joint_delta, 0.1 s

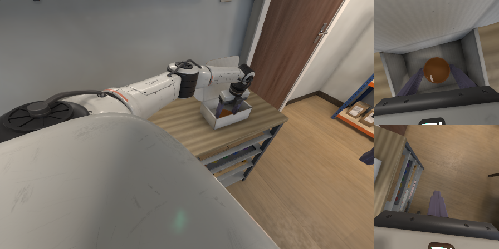R joints 116 9 -114 70 -70 74 57, 580 -38 1060, 23 0 -97, 0 -100 0, 0. L joints 77 30 -90 34 -103 75 80, 630 425 839, 6 19 -98, 95 -30 0, 88. Torso joints 395. Base. Head 54 46. Camera 117 66 1365, 40 57 -72, 81 -58 0

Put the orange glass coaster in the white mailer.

R500500500500500500500501 L500500500500500500500509 B500500500
